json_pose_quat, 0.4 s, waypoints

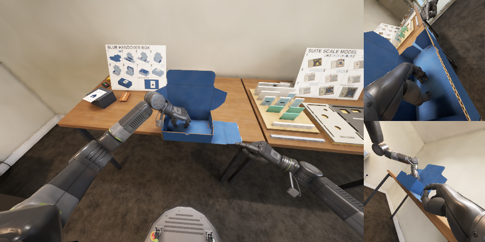R 411 -262 804, 42 67 -62, 34 52 78, 0, tips 33 78 95, 29 110 121, 6 40 64, -10 37 59, -22 37 55. L 540 42 818, 15 1 -99, -15 99 -2, 30, tips 15 -25 124, 24 -70 125, 6 -69 126, -10 -40 66, -21 -39 59. Base. Head 4 43. Camera 115 5 1327, 67 5 -74, 6 -100 -1
{"right": {"position": [0.411, -0.262, 0.804], "rotation": [0.117, 0.253, 0.864, 0.420], "gripper": 0.000, "thumb": [0.033, 0.078, 0.095], "index": [0.029, 0.110, 0.121], "middle": [0.006, 0.040, 0.064], "ring": [-0.010, 0.037, 0.059], "little": [-0.022, 0.037, 0.055]}, "left": {"position": [0.540, 0.042, 0.818], "rotation": [0.076, -0.074, 0.994, -0.002], "gripper": 0.030, "thumb": [0.015, -0.025, 0.124], "index": [0.024, -0.070, 0.125], "middle": [0.006, -0.069, 0.126], "ring": [-0.010, -0.040, 0.066], "little": [-0.021, -0.039, 0.059]}, "base": [0.000, 0.000, 0.000], "head": [0.065, 0.748]}

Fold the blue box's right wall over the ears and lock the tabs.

{"right": {"position": [0.409, -0.257, 0.723], "rotation": [0.182, 0.302, 0.803, 0.481], "index": [0.029, 0.111, 0.121]}, "left": {"position": [0.538, 0.042, 0.804], "rotation": [0.072, -0.073, 0.995, 0.009], "gripper": 0.039, "thumb": [0.016, -0.024, 0.124], "index": [0.026, -0.086, 0.126], "ring": [-0.010, -0.040, 0.067]}}
